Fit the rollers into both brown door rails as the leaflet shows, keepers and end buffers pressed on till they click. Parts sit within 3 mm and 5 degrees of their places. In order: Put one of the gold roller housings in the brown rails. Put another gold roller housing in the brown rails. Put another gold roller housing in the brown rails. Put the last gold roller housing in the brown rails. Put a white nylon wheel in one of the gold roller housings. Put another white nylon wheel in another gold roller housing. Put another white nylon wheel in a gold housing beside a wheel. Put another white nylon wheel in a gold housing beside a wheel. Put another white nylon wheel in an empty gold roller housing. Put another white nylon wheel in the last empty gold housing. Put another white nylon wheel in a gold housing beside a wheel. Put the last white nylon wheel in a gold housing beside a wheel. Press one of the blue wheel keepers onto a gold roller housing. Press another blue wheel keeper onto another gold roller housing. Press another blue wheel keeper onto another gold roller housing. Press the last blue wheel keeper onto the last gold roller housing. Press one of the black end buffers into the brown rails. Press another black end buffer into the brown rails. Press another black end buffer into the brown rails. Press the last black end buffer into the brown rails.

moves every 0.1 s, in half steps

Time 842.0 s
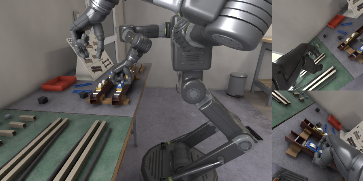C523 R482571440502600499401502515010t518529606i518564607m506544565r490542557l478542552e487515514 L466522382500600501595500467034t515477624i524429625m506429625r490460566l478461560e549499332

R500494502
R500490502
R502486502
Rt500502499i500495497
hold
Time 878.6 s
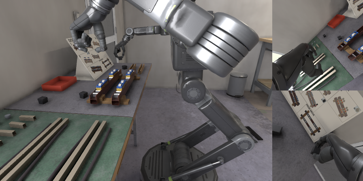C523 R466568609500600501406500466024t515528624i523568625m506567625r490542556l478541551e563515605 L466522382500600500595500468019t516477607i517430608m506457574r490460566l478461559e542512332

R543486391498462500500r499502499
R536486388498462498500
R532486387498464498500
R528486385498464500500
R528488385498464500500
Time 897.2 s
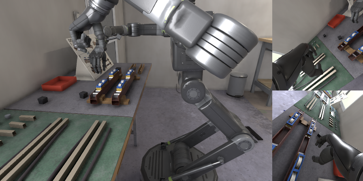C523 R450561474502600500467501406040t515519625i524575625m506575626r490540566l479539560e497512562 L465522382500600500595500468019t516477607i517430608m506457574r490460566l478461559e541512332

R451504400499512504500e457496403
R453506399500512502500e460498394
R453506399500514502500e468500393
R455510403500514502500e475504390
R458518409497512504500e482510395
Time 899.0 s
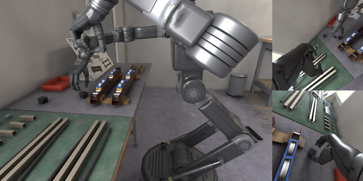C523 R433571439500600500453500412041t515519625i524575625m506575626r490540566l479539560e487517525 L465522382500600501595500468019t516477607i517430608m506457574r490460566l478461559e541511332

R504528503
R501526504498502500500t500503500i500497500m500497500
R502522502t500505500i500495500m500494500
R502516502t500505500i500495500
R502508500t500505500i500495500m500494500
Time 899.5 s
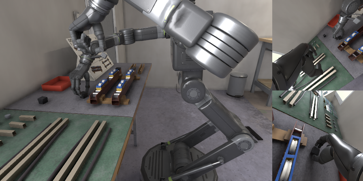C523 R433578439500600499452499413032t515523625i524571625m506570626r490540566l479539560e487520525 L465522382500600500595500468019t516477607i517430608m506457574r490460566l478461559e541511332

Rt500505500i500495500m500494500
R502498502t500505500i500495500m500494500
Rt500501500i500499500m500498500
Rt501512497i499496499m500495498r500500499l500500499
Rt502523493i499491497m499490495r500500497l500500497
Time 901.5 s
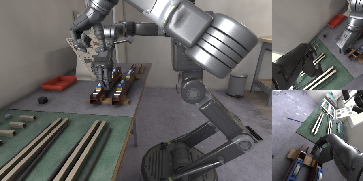C523 R472559415500600500480500402024t515527624i523566626m507566626r490542556l478541551e487509517 L465522382500600501595500468019t516477607i517430608m506457574r490460566l478461559e541512332

R562510476500488500500
R532518490500494500500
R512518498
R502512502
hold
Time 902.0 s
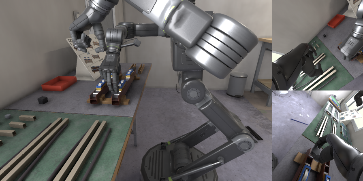C523 R477562413500600500483500401024t515527624i523566626m507566626r490542556l478542551e487511515 L465522382500600500595500468019t516477607i517430608m506457574r490460566l478461559e541512332

hold
hold
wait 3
R498506502501498494500
R496512501500498488500
R498516500500498488500
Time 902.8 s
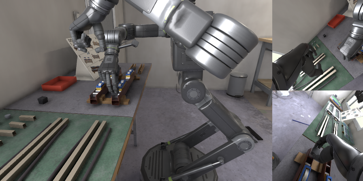C523 R477564413505600500484501401024t515527624i523566626m507566626r490542556l478542551e487513515 L466522382500600500595500468019t516477607i517430608m506457574r490460566l478461559e541512332

R500514500
R502514502e501504494
R502518502
R502518502
R500516502
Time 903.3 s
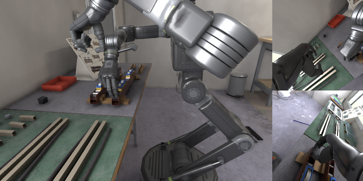C523 R477568413506600500485501401024t515527624i523566626m507566626r490542556l478542551e487515514 L466522382500600500595500468019t516477607i517430608m506457574r490460566l478461559e541511332

R500510502
R500510502e501516496
Re501516494
hold
R500504502
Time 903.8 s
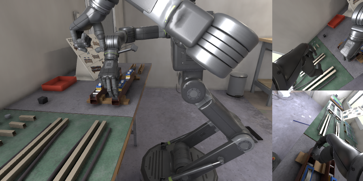C523 R477569413506600500485501401024t515526625i523565625m507565625r490542556l478542551e487517514 L466522382500600500595500468019t516477607i517430608m506457574r490460566l478461559e541512332

R500500502e501512496
R500496502e501512496
R500494502
hold
hold
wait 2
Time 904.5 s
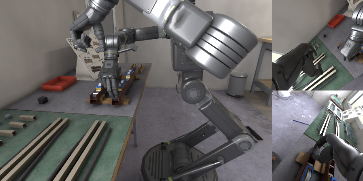C523 R477569413506600500485501401024t515526625i523566626m507565625r490542556l478542551e487519514 L466522382500600500595500468019t516477607i517430608m506457574r490460566l478461559e541512332

hold
Lt501500501i500498502m500500501
Lt501505508i500491510m499499512
Lt501517516i501478517m499486535
Lt500529516i503470514m499463547
Lt500529508i506476505m501442537
Lt498519500i504491500m501451517
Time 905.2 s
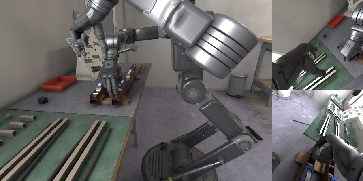C523 R477569413506600500485501401024t515526625i523566626m507565625r490542556l478542551e487519514 L465522382500600500595500468078t517504625i520398625m505424623r490460566l478461559e541512332

Li504497499m501471502
Lt498503499m501489499
Li502494498
Rt502530489i499487496m498487495r500501500
hold
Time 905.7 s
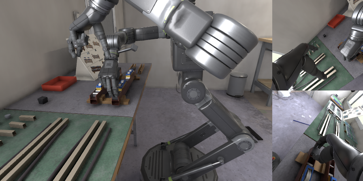C523 R477569413506600500485501401024t515526625i524566626m506565625r490542556l478542551e487519514 L465522382500600501595500468096t515512623i524397625m507394625r490460566l478461559e541512332

hold
hold
R500498502 L486506510t500496501i500501500m500502500
R500500502t501523493i499490497m500490497 L471516520t500488501i500506500m500508500
Rt500508498i500497499m500497499 L447530535t500483501i500510500m500513500
Rt500499500i500501500m500501500 L427540545t500486500m500513500
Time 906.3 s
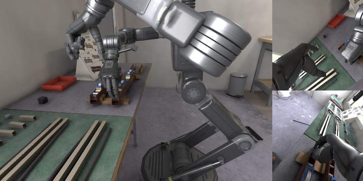C523 R477569413506600500485501401025t515526625i525566626m506566626r490543556l478542551e487519515 L460525385500600501595500468084t515501624i523404626m507401625r490460566l478461559e537510332

Rt500499500i500501500m500501500 L416548551t500487500i500509499m500513500
R500500502t500499500i500502500m500502500 L410552554t500486500i500511500m500512500e424486522
Rt500498500i500502500m500502500e501498494 L410550556t500493500i500512500m500512500e424484528
Rt500495500i500505500m500506500r500499501l500499501 L410550556t500495500i500512500m500511500
Rt500494500i499506500m500506500r500499502 L412550555t500497500i500505500m500505500
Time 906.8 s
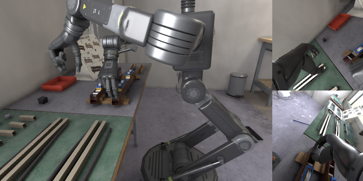C523 R477569413506600500485501401032t515522625i525569626m506569626r490543556l478541551e488519514 L438537397501600501595499468051t515486624i523420625m507420625r490460566l478461559e518507339

R502494502t500496500r500498506l501498505 L412550555i500504500m500504500
R502480502t500499500r500499504l501499504 L412550557500500502500t500501500i500501500m499500500
R503462508r500497504l501498504 L412550555t500496500i500504500m500503500r500500499l501500499e424502554
R507450537500508502500t500501500r500498503l500500504 L412550555t500499500i500501500m500501500r500500501l501500501
R513452570500516502500r500499503l500500504 L412548555t500497500i500501500r500501500
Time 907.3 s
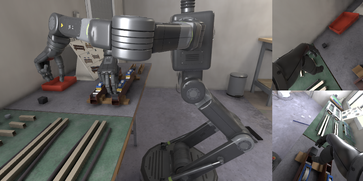C523 R477564415506600500483501401040t515519625i524574626m506574626r490539562l479539557e487515517 L416550410501600501595499468042t515482624i523425625m506425625r490460565l479461559e498507351

R517458599500524500500r500500502 L412550557t500500501i500499500r500500501l500500501
R517466611502526500500 L410548556t500500501
R516470615502528500500r500501501 L410548554t500501500
R517472613502528500500r500501501e522470604 L416548551
R517470613502528500500r500501501e530470607 L436546540
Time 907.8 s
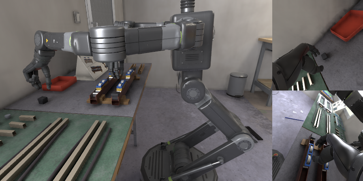C523 R480556438505600499464501407040t515519625i524574626m506574626r490540565l479539559e489508543 L396562422501600501595499467043t515482625i523424625m506425625r490460566l479461560e481513371

R519472614502526500500r500500501e537474600 L458540527
R518472616502526500500e545480601 L480530511
R518470616502528500500e553480600 L493520505e494506513
R516470615502528500500e561482597 L500510500
R516470615502528500500e570486596
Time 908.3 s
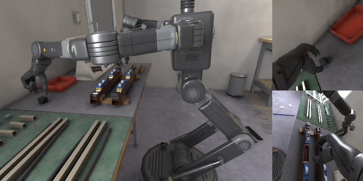C523 R483548469503600498441501419040t515519625i524574626m506574626r490540566l479539560e501502568 L388571426501600501595500468043t515483624i523424625m506425625r490460566l479461560e478516378

R516474615502526498500e577486589
R516472615502526498500
R516470615502526500500
R516470615502528500500
R516472615502528500500 L504498501
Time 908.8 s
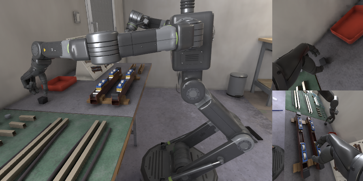C523 R487542496502600498425501434040t515519625i524574626m506574626r490540566l479539560e522501590 L388571426500600501595500468043t515483624i523424625m506425625r490460566l479461560e478516378

R516472615502528500500
R517472613502526500500
R515470613502526500500e617506542
R515470611502526500500
R515470613502528500500
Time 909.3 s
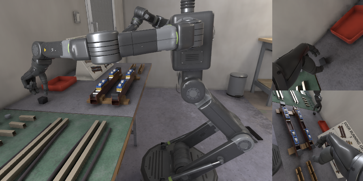C523 R490535525501600499412500453040t515519625i524574626m506574626r490540566l479539560e551503603 L388571426500600501595500468043t515483624i523424625m506425625r490460566l479461560e478516378

R517472611502528500500
R515472613502528500500
R517472611502526500500
R515470613502528500500
R517470611502528500500
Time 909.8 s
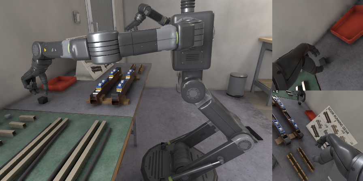C523 R493529552500600499403500475040t515519625i524574626m506574626r490540566l479539560e574509605 L388571426500600500595500468043t515483624i523424625m506425625r490460566l479461560e478516378

R517470611502528500500
R516472605502526500500
R513476597502524500500
R510480574502518500500
R508486547502512500500
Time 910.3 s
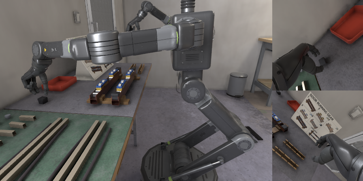C523 R496523577500600499400500496040t515519625i524574626m506574626r490540566l479539560e585511604 L388571427500600500595500468043t515483624i523424625m506425625r490460566l479461560e478516378

R505492523
L500498498
hold
hold
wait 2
R501496494
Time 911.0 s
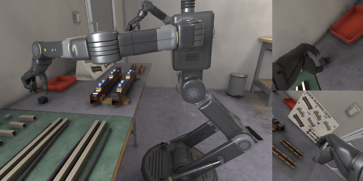C523 R497522580500600500400500498040t515519625i524574626m506574626r490540566l479539560e585512604 L388571427500600500595500468043t515483624i523424625m506425625r490460566l479461560e477516378

L503498496
R503496494
hold
hold
hold
L500508500498502500500
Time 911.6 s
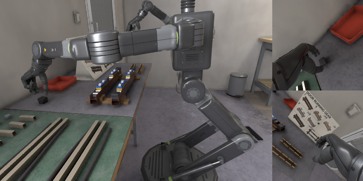C523 R497522580500600500400500498040t515519625i524574626m506574626r490540566l479539560e585511604 L388571426500600500595500468043t515483624i523424625m506425625r490460566l479461560e478516378

L500520500
L502530498
L501528496t500497500i500503500m500502500
L501524496t500495500i500505500m500504500
L500516498t500495500m500504500
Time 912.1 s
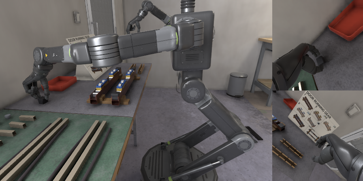C523 R497522580500600500400500498040t515519625i524574626m506574626r490540566l479539560e585511604 L388577426501600500594499467039t515481624i523427625m506426625r490460566l479461560e477519379

L502508498t500495500i500505500m500504500
Lt500496500i500505500m500504500
Lt500496500i500505500m500504500
Lt500499500i500503500m500504500
Lt500501500i500500499m500502500
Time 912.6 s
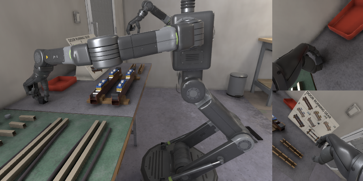C523 R497522580500600500400500498040t515519625i524574626m506574626r490540566l479539560e585511604 L388578426500600499594499467030t515477625i524432626m506432625r490460566l479461560e477520379

Lt501489498i500505499m500504499r500500499l500500499
Lt502477494i499510497m500508497r500500497l501500497
L502496498t503469490i498514496m499512495
L504482499t502472490i498515496r500500497
L510468497t503472490i498516495m499513494r500500497l501500497
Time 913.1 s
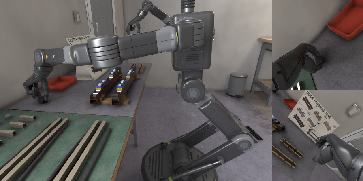C523 R497522580500600500400500498040t515519625i524574626m506574626r490540566l479539560e585512604 L388578426501600499594499467026t515474624i523433625m506433625r490460563l479461557e478520378

L537458493500498502500m500513495
L568460489500496500500r500500497
L593466482500492500500r500500497l500500498e545472421
L603470482502492500500e551474422
L608474480502492498500r500499497l500499498e554480427
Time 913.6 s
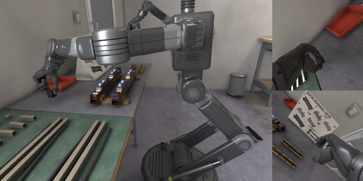C523 R497522580500600500400500498040t515519625i524574626m506574626r490540566l479539560e585512604 L404569424499600499596501471026t515474624i524433625m507433625r490460559l479461553e486514364

L607474482500492498500e553486437
L607474482500492498500e555488441
L609474485500492498500r499499499l500499499e556490445
L607474482500492498500e555492451
L607472482500492498500e554492457
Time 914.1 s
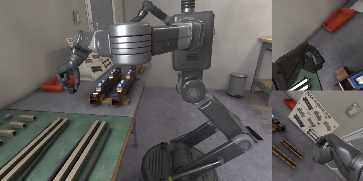C523 R497522580500600500400500498040t515519625i524574626m506574626r490540566l479539560e585511604 L431563420499600500597501478026t515474624i524433625m507433625r490459557l479459552e500511349

L603476482500492498500r500499499l500499499e554494461
L597480485500494498500
L576492488500494498500
L554506491
L527516496
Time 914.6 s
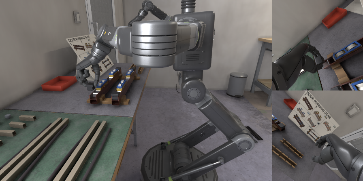C523 R497522580500600500400500498040t515519625i524574626m506574626r490540566l479539560e585512604 L451560417499600500599501483026t515474624i524433625m507433625r490458556l478458551e511511342

L508518497
L500512498
L498506498
hold
hold
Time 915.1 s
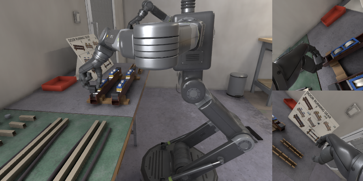C523 R497522580500600500400500498040t515519625i524574626m506574626r490540566l479539560e585512604 L453562417500600500599500483026t515474624i524433625m507433625r490458556l478458551e512512341

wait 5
L498500502
hold
L498500500
hold
hold
L498506500498496500500
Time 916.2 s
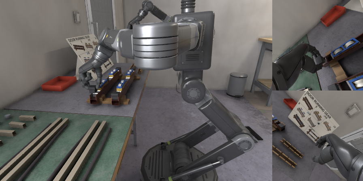C523 R497522580500600500400500498040t515519625i524574626m506574626r490540566l479539560e585512604 L452562417500600500599500483026t515474624i524433625m507433625r490458556l478458551e511512341

L498512500494494501500
L500516502
L500514502
L500516500
L500518498
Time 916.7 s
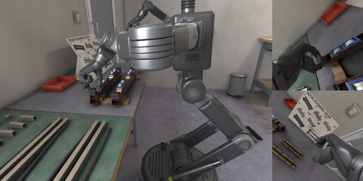C523 R497522580500600500400500498040t515519625i524574626m506574626r490540566l479539560e585512604 L452566417500600497599500486026t515474624i524433625m507433625r490458556l478458551e510512343

L500520498
L498516500
L498512500
L500508500
L500508500
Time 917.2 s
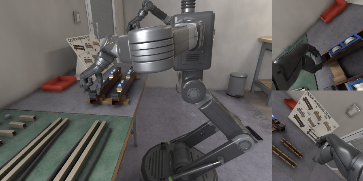C523 R497522580500600500400500498040t515519625i524574626m506574626r490540566l479539560e585512604 L452569417499600497599501486026t515474624i524433625m507433625r490458556l478458551e509514343

hold
L498502500
L500498500
L500496500
L500494500
hold
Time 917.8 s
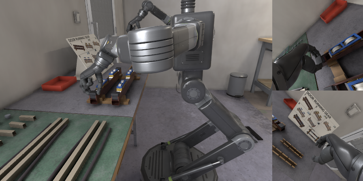C523 R497522580500600500400500498040t515519625i524574626m506574626r490540566l479539560e585512604 L452569417500600497599500486026t515474624i524433625m507433625r490458556l478458551e509514343

L500494500
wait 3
L500496500
L500498500t503478493i499511497m499510496r500499500
Lt501492498i500504499m500504499
Lt500501500i500499500m500499500r500501500
Lt500501500i500499500m500499500r500501500
L500500500t500501500i500498500m500498500
Lt500502500i500498500m500498500
Lt500506500i500495500m500495500r500500501l500501501
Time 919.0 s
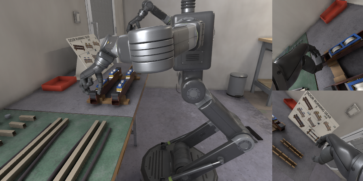C523 R497522580500600500400500498040t515519625i524574626m506574626r490540566l479539560e585512604 L452569417499600497599500486033t515478624i524430625m506430625r490458556l478458551e510514343

Li500495500m500495500r500502503
Lt500503500r500501506l501502505
Ll501501504
L498496500r500500503
L498480498r500500502l501502503
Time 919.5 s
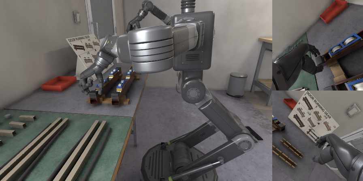C523 R497522580500600500400500498040t515519625i524574626m506574626r490540566l479539560e585512604 L452568417500600497599500486041t515482624i524426625m507425625r490460562l479460555e509514343

L499460494t500502500i500497500m500498500r500500502
L495436477t500508500i500492500m500492500r500500502l500501503
L492420456t500513500i500487500m500487500r500500502
L489412436t500512500i500488500m500488500r500500502
L488412428l500499501
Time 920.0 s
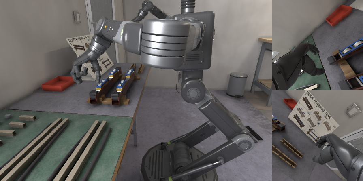C523 R497522580500600500400500498040t515519625i524574626m506574626r490540566l479539560e585512604 L451552408499600497599500486067t514494624i524412625m507412625r490460565l479462559e516510339

L486416427
L487422434
L489440448
L493460465
L496480481
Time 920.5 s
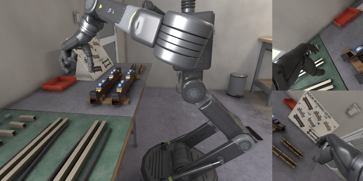C523 R497522579500600500400500498040t515519625i524574626m506574626r490540566l479539560e585512604 L449537395499600497599500485070t514496624i524411625m507411625r490460566l479461559e524509336

hold
hold
hold
hold
hold
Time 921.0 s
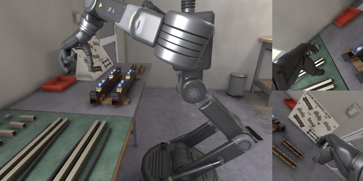C523 R497522580500600500400500498040t515519625i524574626m506574626r490540566l479539560e585512604 L449536395499600497599500485070t515496624i524411625m507411625r490460566l479461559e524509336

hold
hold
hold
hold
hold
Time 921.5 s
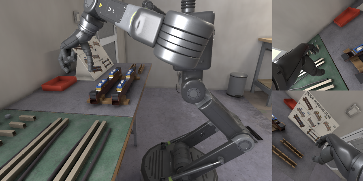C523 R497522579500600500400500498040t515519625i524574626m506574626r490540566l479539560e585512604 L449536395500600497599500485070t514496624i524411625m507411625r490460566l479461559e524509336

done
